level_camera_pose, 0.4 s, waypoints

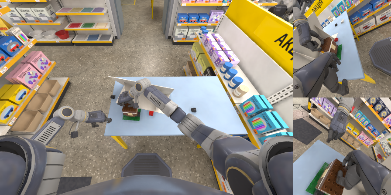R -135 627 352, -1 100 1, -100 -1 6, 9, tips 19 29 109, 17 64 110, 7 43 74, -10 40 66, -21 39 60. L -278 668 239, 0 100 0, -94 0 -34, 34, tips 15 -13 110, 15 -80 110, 6 -43 74, -10 -40 66, -21 -39 59. Base. Head 0 56. Camera 1511, 0 83 56, 100 0 0
R466657338499600501400499506009t500500500i500500500m500500500r500500500l500500500 L430667310500600500406500466034t500500500i500500500m500500500r500500500l500500500 B500500500 E500500

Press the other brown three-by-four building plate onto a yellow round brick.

R467658332500600500400500506014t498498499i499505502m500500501l501500499 Li500499499l500500499
